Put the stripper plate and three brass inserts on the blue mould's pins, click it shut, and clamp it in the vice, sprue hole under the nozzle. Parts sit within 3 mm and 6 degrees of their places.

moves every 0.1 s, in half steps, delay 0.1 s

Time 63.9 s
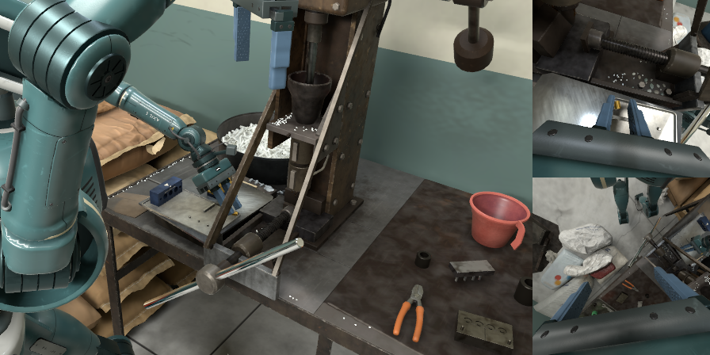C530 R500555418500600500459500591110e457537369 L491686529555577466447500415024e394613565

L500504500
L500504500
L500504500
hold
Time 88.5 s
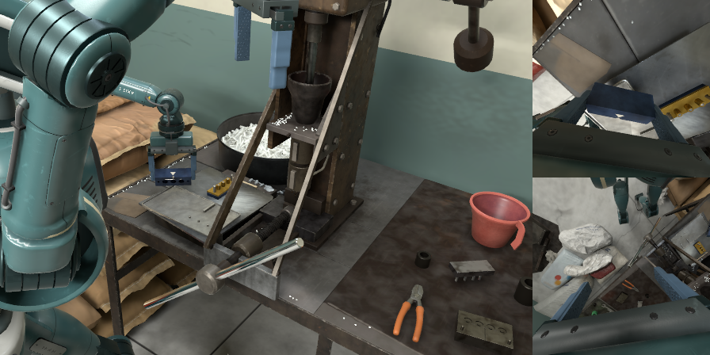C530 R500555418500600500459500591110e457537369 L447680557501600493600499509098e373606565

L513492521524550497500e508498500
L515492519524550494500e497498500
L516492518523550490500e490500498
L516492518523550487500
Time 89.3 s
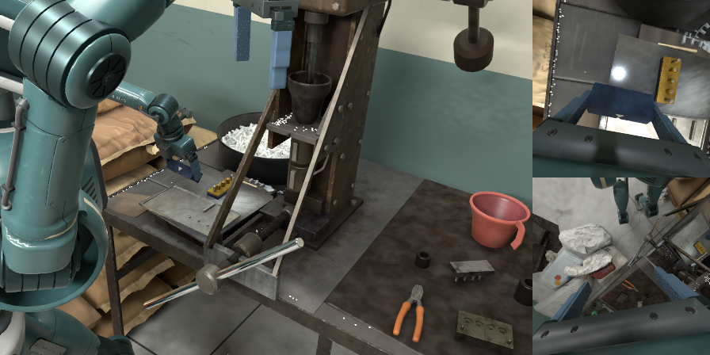C530 R500555418500600500459500591110e457537369 L453678566522595524576499435098e370607564

L519490512515550478500
L519490512514552477500
L518490508511552477500
L518490508508550476500
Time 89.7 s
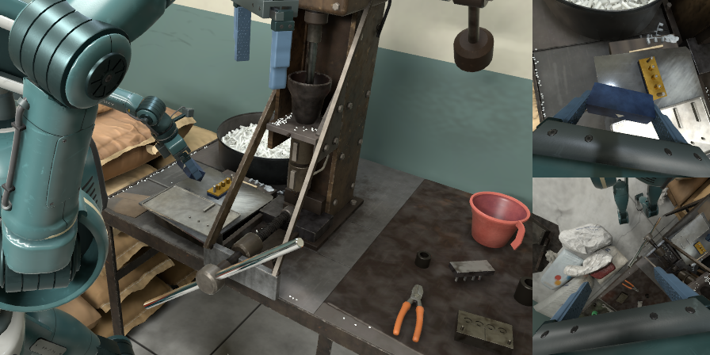C530 R500555418500600500459500591110e457537369 L458678569546586522545499411098e361610562

L517490507506546476500
L515490505504544478500
L512490505503540479500
L511490506503536479500
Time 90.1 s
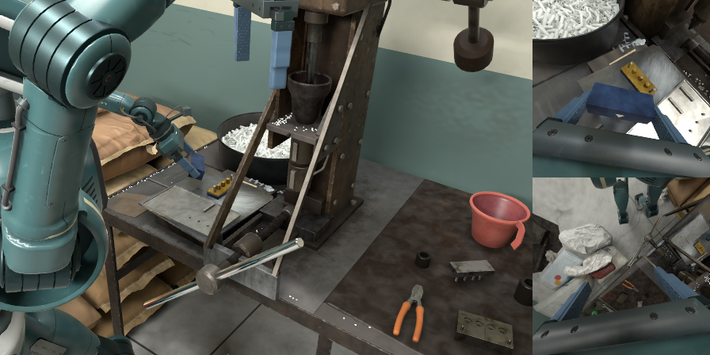C530 R500555418500600500459500591110e457537369 L462677570565576505509498400098e355611560

L510492505501534480500
L510492502500534482500
L510490502498536483500
L508492500497536481500
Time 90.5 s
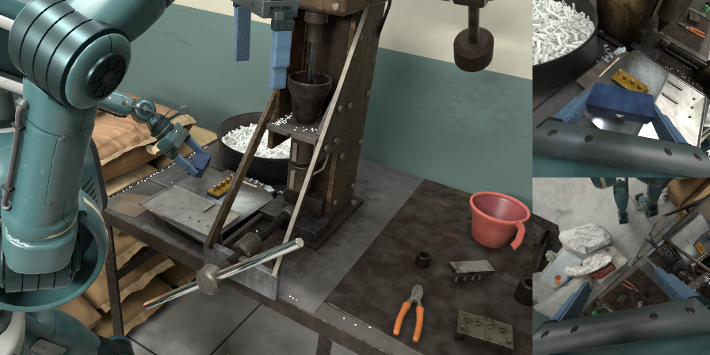C530 R500555418500600500459500591110e457537369 L464676572574566486482499402098e357611560

L510492502493538480500
L508494500491542478500
L508492500495532483500
L504494499498514491500
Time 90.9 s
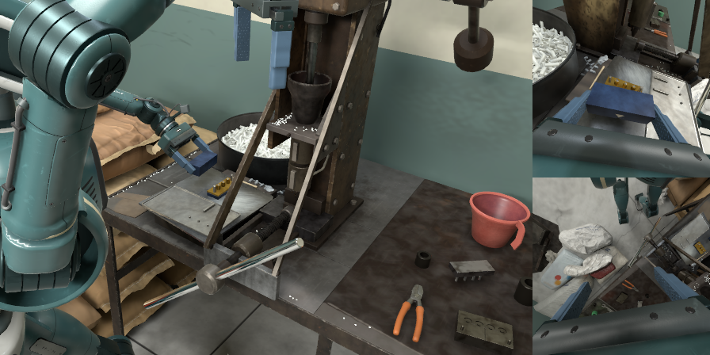C530 R500555418500600500459500591110e457537369 L466675572574554460453499412098e366611563

L501496499497506494500
hold
L500498500500502497500
hold
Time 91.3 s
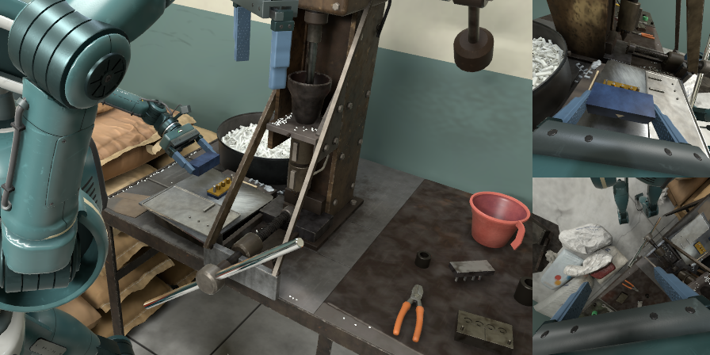C530 R500555418500600500459500591110e457537369 L467676572573550454447500415098e370611564

hold
L500496500499500499500
hold
hold
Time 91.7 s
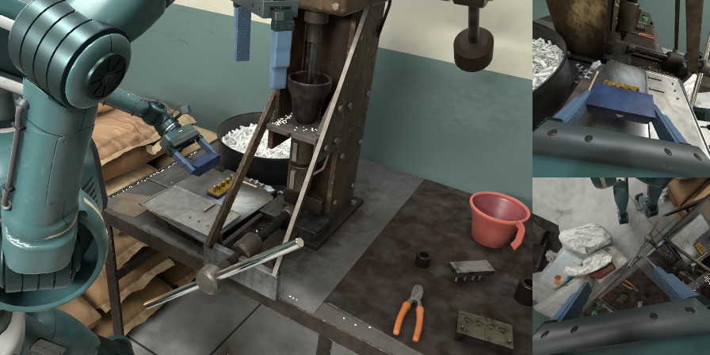C530 R500555418500600500459500591110e457537369 L467676572573550453446500416098e370612564

hold
hold
hold
L497494500
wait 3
L512496489
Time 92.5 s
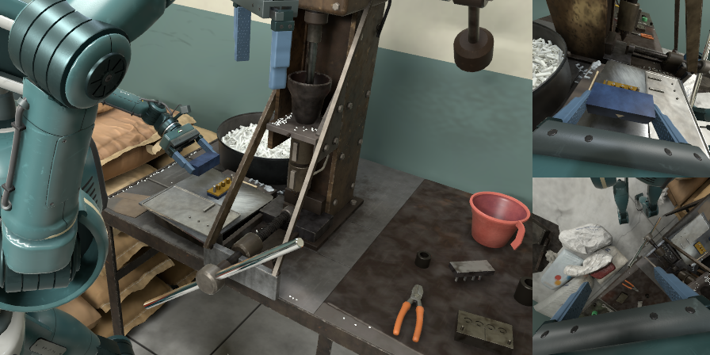C530 R500555418500600500459500591110e457537369 L467676572573550453446500416098e370612564

L525496480500500500500
L535498474
L540498472501500501500
L540496470
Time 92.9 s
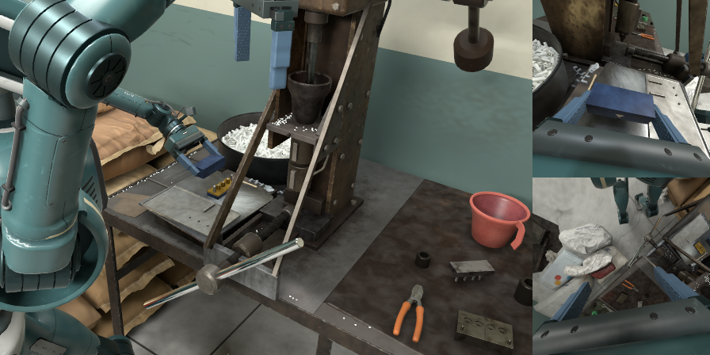C530 R500555418500600500459500591110e457537369 L472676569573550453446500416098e373612565

L537494472500500500500
L524496481
L513496488
L509496495500500500500
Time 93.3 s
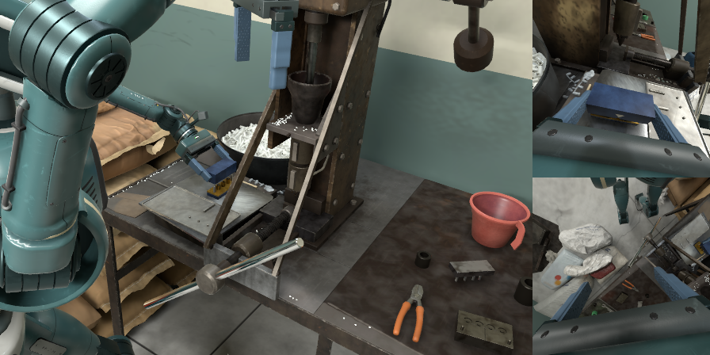C530 R500555418500600500459500591110e457537369 L479676563572551454446500416098e378612565

L506496495
L503496497
hold
hold
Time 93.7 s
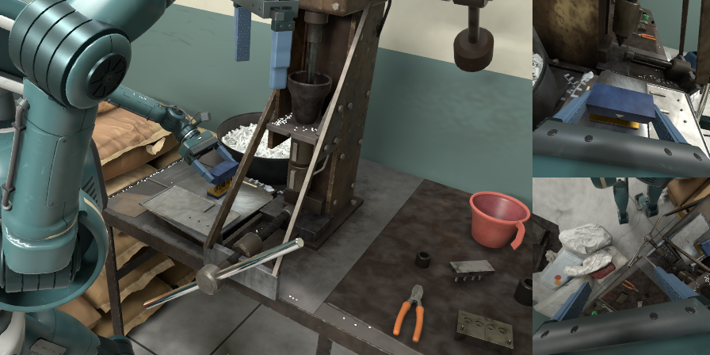C530 R500555418500600500459500591110e457537369 L481676562572552454446500416098e379612565

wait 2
L500498500
L500500500
L500502500
L500502500
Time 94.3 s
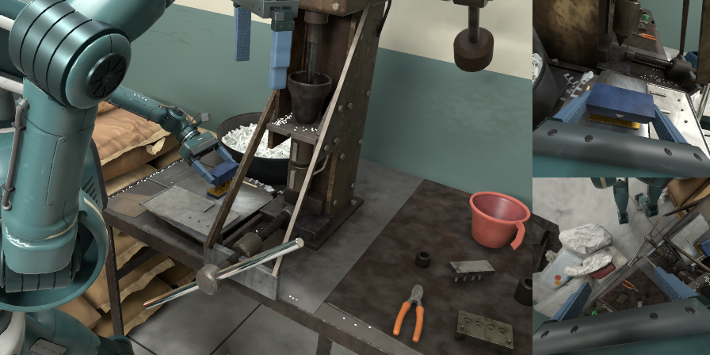C530 R500555418500600500459500591110e457537369 L481677562572552454446500416098e380612565

L500502500
L500502500
L499504501
L499506501
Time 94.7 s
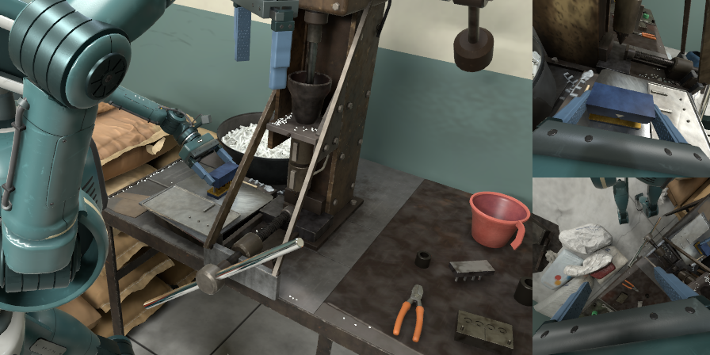C530 R500555418500600500459500591110e457537369 L481678562572552454446500416098e381612565

L500506500
L500506500
L500504500
L499502499
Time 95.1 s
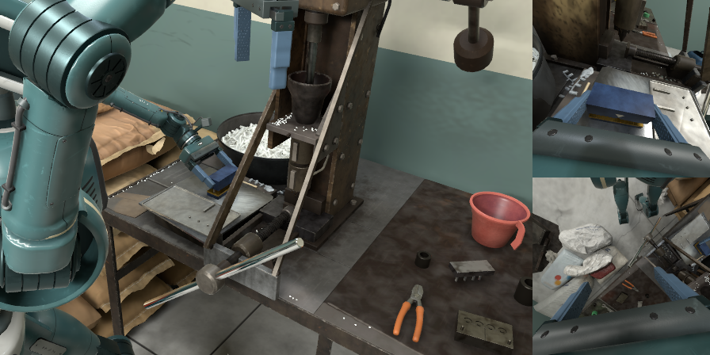C530 R500555418500600500459500591110e457537369 L481681562572552454446500416098e381613565

hold
L500496500
L500496500
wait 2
L499500499
L500504500
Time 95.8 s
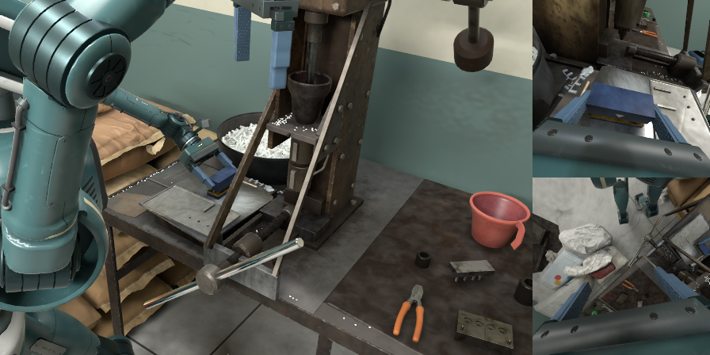C530 R500555418500600500459500591110e457537369 L481682562572552454446500416098e382614565

L500506500
L500506500
L499508499500500500500
L499508499
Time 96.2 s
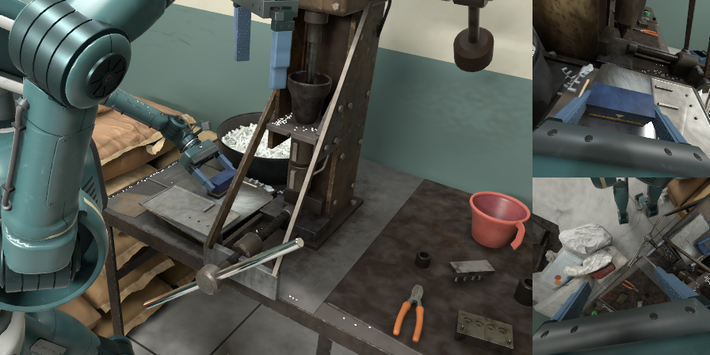C530 R500555418500600500459500591110e457537369 L481684562572552454446500416098e383615565

L497512500501500501500
L497516500504500504500
L497520500
L497526500503500506500
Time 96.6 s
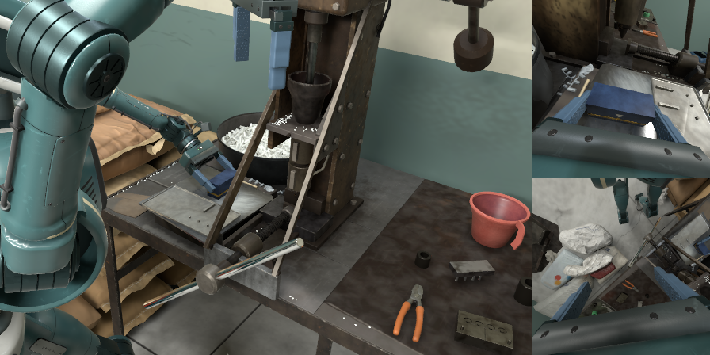C530 R500555417500600500459500591110e457537369 L482684562572551454446500416098e383615565

L497530500504500507500
L497534500
L497540500505500509500
L497544500
